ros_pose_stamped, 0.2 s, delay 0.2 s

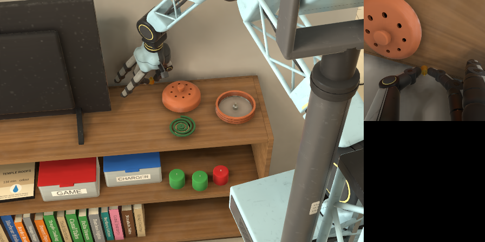R 875 238 66, 23 4 -97, -10 100 2, 12, tips 0 -19 175, 30 108 170, 0 17 178, -30 109 169. Base. Camera -493 528 1358, 65 -19 -73, -30 -95 -2
pose: {position: {x: 0.8749, y: 0.2380, z: 0.0660}, orientation: {x: -0.046, y: 0.992, z: 0.014, w: 0.115}}
gripper: {position: 0.0125}
thumb: {thumb_x: 0.0000, thumb_y: -0.0191, thumb_z: 0.1753}
index: {index_x: 0.0303, index_y: 0.1078, index_z: 0.1704}
middle: {middle_x: 0.0000, middle_y: 0.0167, middle_z: 0.1777}
ring: {ring_x: -0.0303, ring_y: 0.1090, ring_z: 0.1690}
base: {forward: 0.0000, left: 0.0000, turn_left: 0.000}

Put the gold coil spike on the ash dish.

pose: {position: {x: 0.8234, y: 0.1680, z: 0.1014}, orientation: {x: -0.046, y: 0.992, z: 0.014, w: 0.113}}
gripper: {position: 0.0000}
thumb: {thumb_x: 0.0000, thumb_y: -0.0105, thumb_z: 0.1720}
index: {index_x: 0.0303, index_y: 0.1080, index_z: 0.1699}
middle: {middle_x: 0.0000, middle_y: 0.0026, middle_z: 0.1724}
ring: {ring_x: -0.0303, ring_y: 0.0979, ring_z: 0.1748}
base: {forward: 0.0001, left: 0.0000, turn_left: 0.000}
